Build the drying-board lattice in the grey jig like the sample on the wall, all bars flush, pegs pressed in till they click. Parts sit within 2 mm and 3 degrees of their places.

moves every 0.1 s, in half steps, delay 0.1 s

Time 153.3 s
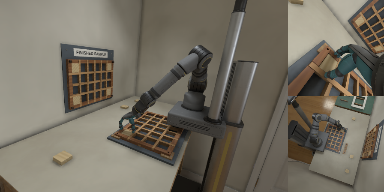C515 R487593425503600498411503546064t513501604i520578605m506578605e566491423

R484480603500540500500i500498500m499499500
R481490622500546500500
R480496628500548500500m500499500
R478498628502548502500m500499500
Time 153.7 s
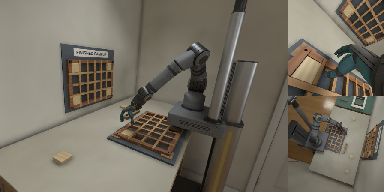C515 R485590441502600497423503563063t513502604i520577605m505577605e564489426

R480500628502548502500
R480500628502548500500
R480498628502548500500
R480498628500550500500
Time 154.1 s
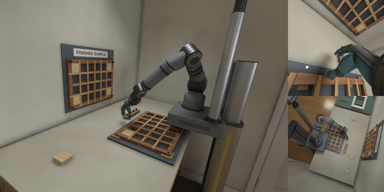C515 R481590461501600498442503582062t513502604i520577605m505577605e557490430

R480500628502550500500
R480500628502548502500
R480500628502548502500
R480498628502548502500
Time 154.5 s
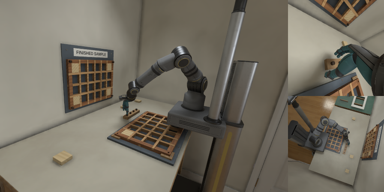C515 R478590482501600498467502594062t513502604i520577605m505577605e548493435

R482498628500548500500
R482500628500548500500
R480500628500548500500
R480500628502548500500
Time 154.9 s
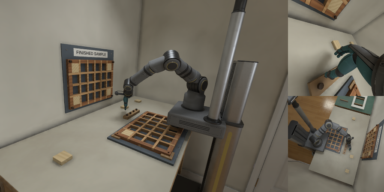C515 R475590502500600498493502600062t513502604i520577605m505577605e538499444

R480500628502548500500
R482504628502548500500
R482508618502544502500
R486512601500538502500
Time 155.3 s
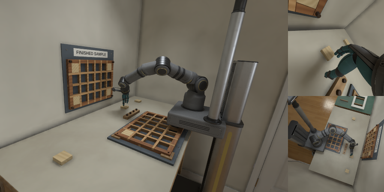C515 R471590523501600499521501598062t513502604i520577605m505577605e529507456

R490514574500528502500
R494516545500518500500
R497514523
hold
